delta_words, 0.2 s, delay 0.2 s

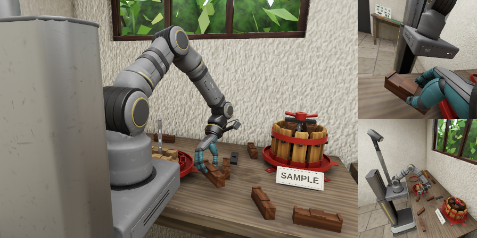R 101 360 721, 18 92 -36, -90 1 -43, 22, tips 13 21 104, 19 55 105, 4 55 105. Base. Camera 444, 0 26 97, 100 0 0

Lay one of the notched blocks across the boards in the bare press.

R left 89 up 105 away 40 tipaway 3 cw 9 close 15t503529488i499485495m500486494 B500500500
